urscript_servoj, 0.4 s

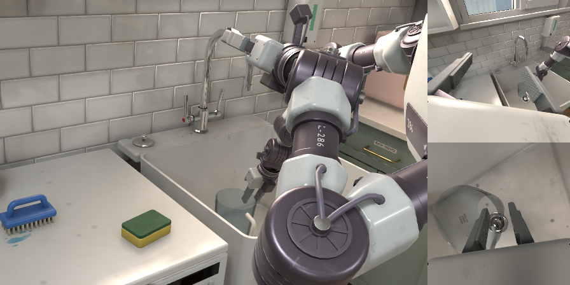R joints 49 64 -116 72 -12 -20 -22, 373 -580 138, 26 -27 -93, -83 -55 -7, 38. L joints 68 38 -52 144 -38 -33 -100, 430 -67 740, 43 -90 -7, -85 -38 -37, 104. Torso joints 807. Camera 434 815 942, 5 -91 -41, -99 -10 11
servoj([0.8562, 1.1114, -2.0302, 1.2611, -0.2178, -0.3438, -0.3859]) # right
rq_move(163) # right
servoj([1.1817, 0.6594, -0.9060, 2.5187, -0.6718, -0.5804, -1.7367]) # left
rq_move(0) # left
set_torso([0.807])

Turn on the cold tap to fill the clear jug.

servoj([1.0242, 1.3163, -1.9724, 1.5100, -0.4000, -0.3999, -0.4453]) # right
